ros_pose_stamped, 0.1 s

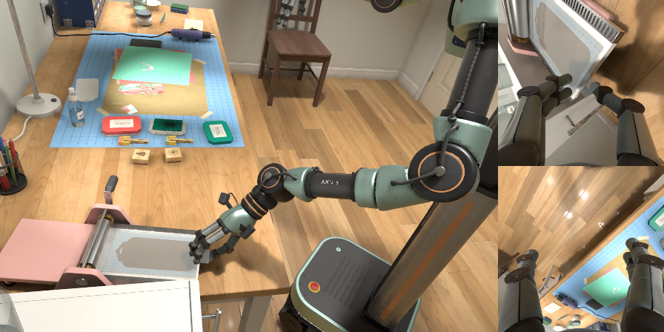R 656 -237 1078, 0 0 -100, 0 100 0, 126, tips 0 -75 146, 12 74 147, -12 74 147. L 338 611 819, 30 64 -70, -30 -64 -71, 25, tips 0 22 145, 12 -21 147, -12 -21 147. Camera 52 1000 1508, 36 -67 -65, -81 -57 13
right_pose: {position: {x: 0.6563, y: -0.2369, z: 1.0776}, orientation: {x: 0.000, y: -1.000, z: 0.001, w: 0.001}}
right_gripper: {position: 0.1261}
right_thumb: {thumb_x: 0.0000, thumb_y: -0.0749, thumb_z: 0.1456}
right_index: {index_x: 0.0115, index_y: 0.0736, index_z: 0.1467}
right_middle: {middle_x: -0.0115, middle_y: 0.0736, middle_z: 0.1467}
left_pose: {position: {x: 0.3375, y: 0.6113, z: 0.8189}, orientation: {x: -0.901, y: 0.201, z: -0.081, w: 0.376}}
left_gripper: {position: 0.0255}
left_thumb: {thumb_x: 0.0000, thumb_y: 0.0216, thumb_z: 0.1454}
left_index: {index_x: 0.0115, index_y: -0.0209, index_z: 0.1466}
left_middle: {middle_x: -0.0115, middle_y: -0.0210, middle_z: 0.1466}

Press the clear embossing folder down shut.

right_pose: {position: {x: 0.6564, y: -0.2370, z: 1.0774}, orientation: {x: 0.000, y: -1.000, z: 0.000, w: 0.001}}
left_pose: {position: {x: 0.3376, y: 0.6114, z: 0.8094}, orientation: {x: -0.901, y: 0.201, z: -0.081, w: 0.376}}
left_gripper: {position: 0.0252}
left_thumb: {thumb_x: 0.0000, thumb_y: 0.0208, thumb_z: 0.1454}
left_index: {index_x: 0.0115, index_y: -0.0208, index_z: 0.1466}
left_middle: {middle_x: -0.0115, middle_y: -0.0209, middle_z: 0.1466}
